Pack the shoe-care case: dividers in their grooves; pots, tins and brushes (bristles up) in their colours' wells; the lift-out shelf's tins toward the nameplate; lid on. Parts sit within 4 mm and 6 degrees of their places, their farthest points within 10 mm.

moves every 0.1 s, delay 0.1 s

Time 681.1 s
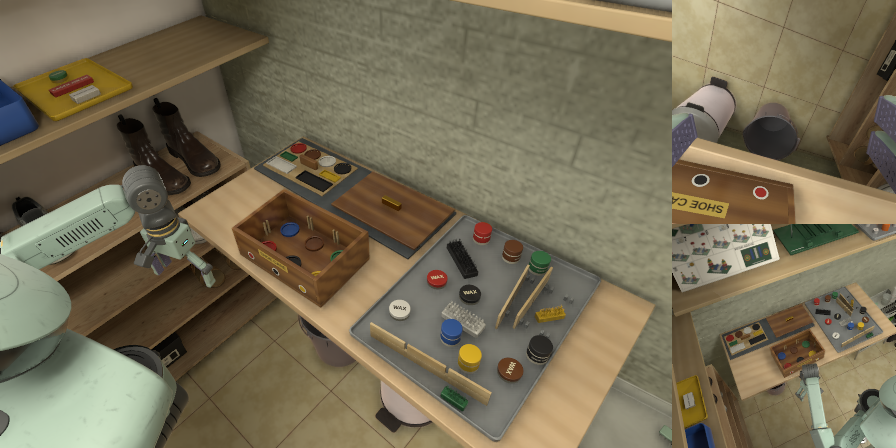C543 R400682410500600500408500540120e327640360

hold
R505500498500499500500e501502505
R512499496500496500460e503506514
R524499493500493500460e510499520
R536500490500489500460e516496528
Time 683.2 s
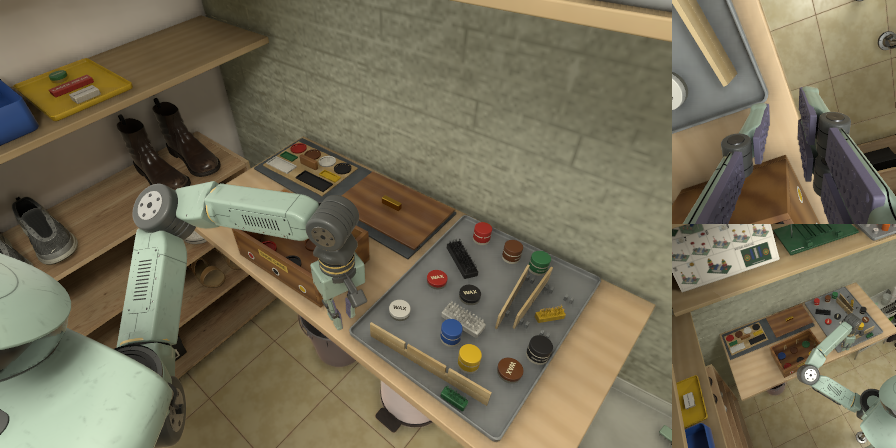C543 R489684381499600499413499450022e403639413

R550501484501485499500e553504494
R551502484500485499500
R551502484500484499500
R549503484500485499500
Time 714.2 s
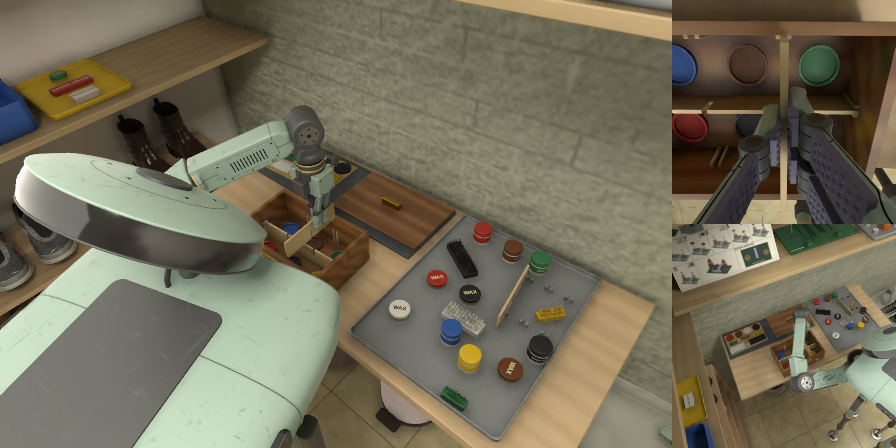C543 R472679448500600500577500436004e391642416

R500507500
R500505500
hold
hold
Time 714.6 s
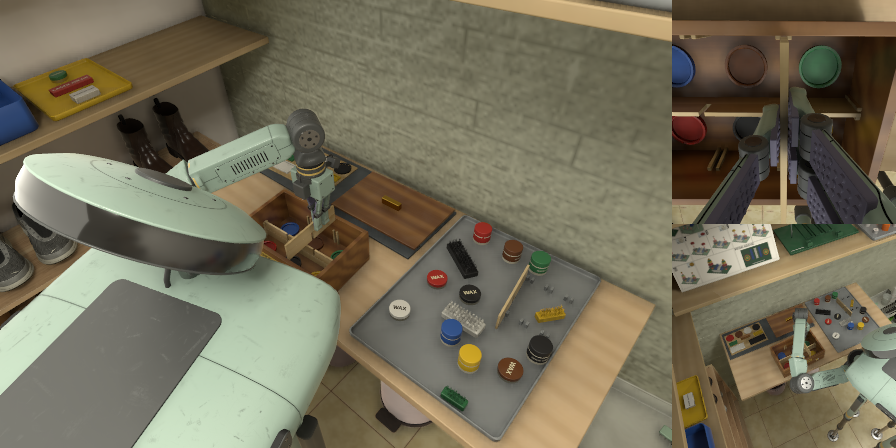C543 R472681448500600500577500436004e391643416

R500506500
R500512500
R499518500
R499519500
R500516500
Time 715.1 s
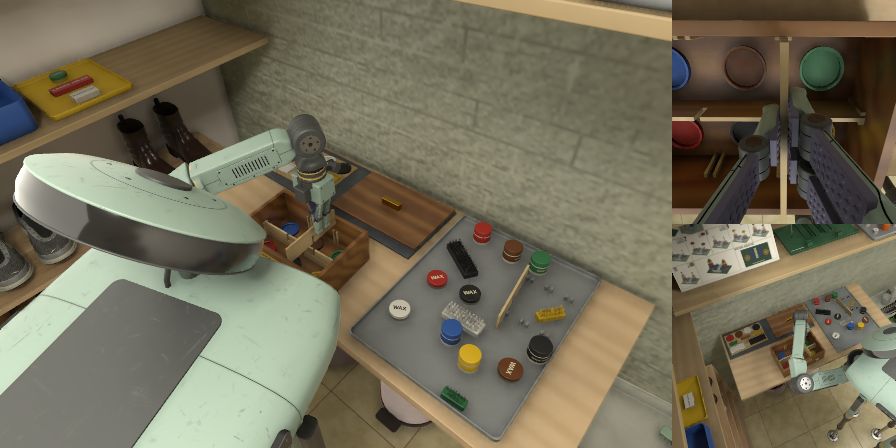C543 R472684448500600499577500436004e390645417

R500512500
R500507500
hold
hold
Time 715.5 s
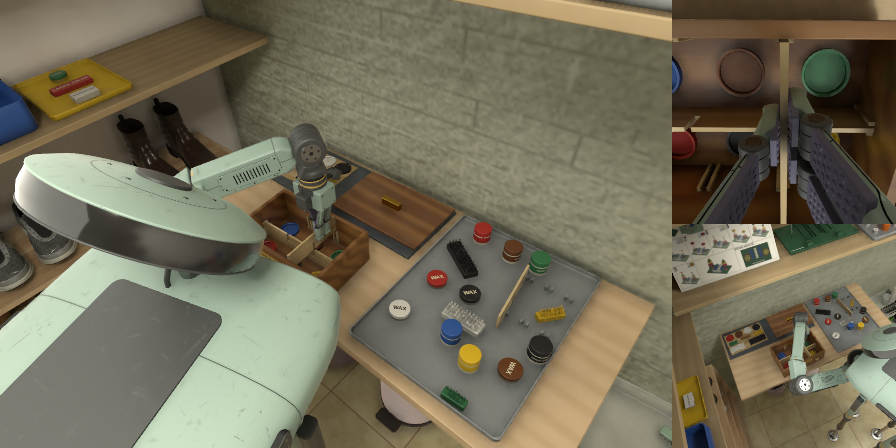C543 R472689448500600500577500436004e389647417

hold
R500503500500501500500
R500505500
R500507500
R500508500
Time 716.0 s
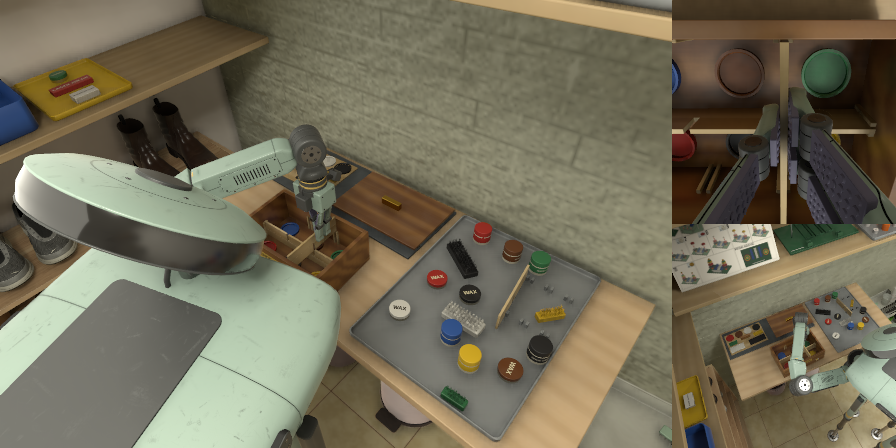C543 R472690448500600499577500436004e389647417

hold
R500507501
hold
hold
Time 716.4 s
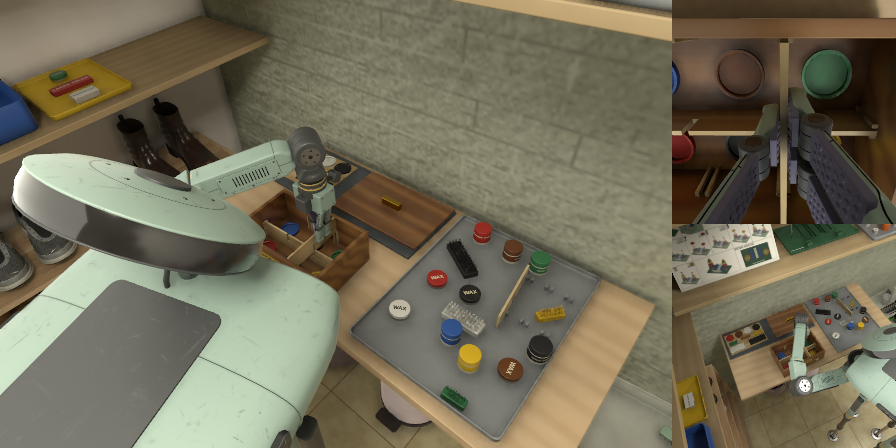C543 R472690448501600500577500436004e388648417

R500498501
R500492501
R500493500
R500499500
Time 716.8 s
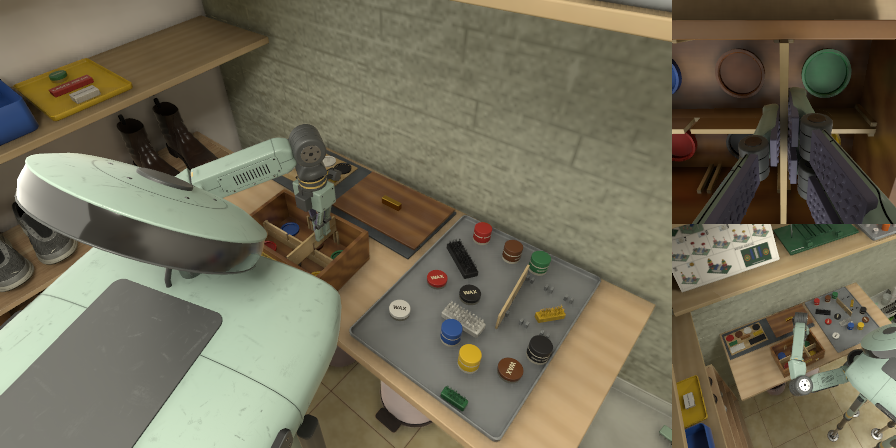C543 R472689448500600499577499436004e389647417

R500503500
hold
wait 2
R501503500
R501505500
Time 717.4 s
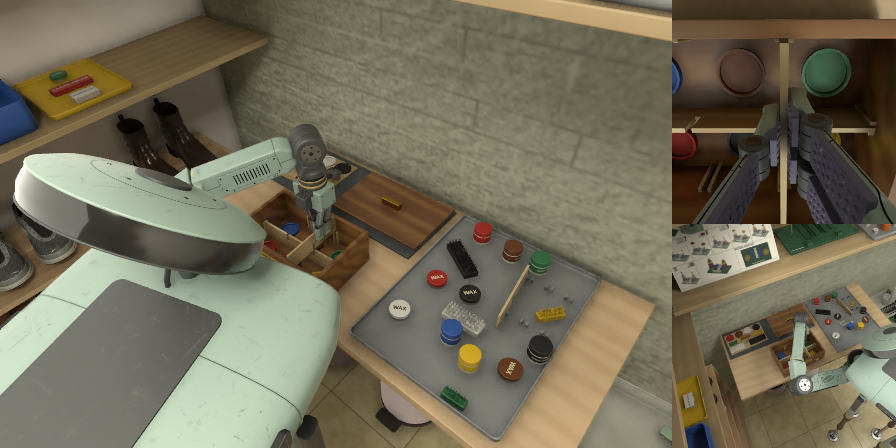C543 R472689448500600499577500436004e389647417

R501507500
R500508500
R500507500
hold
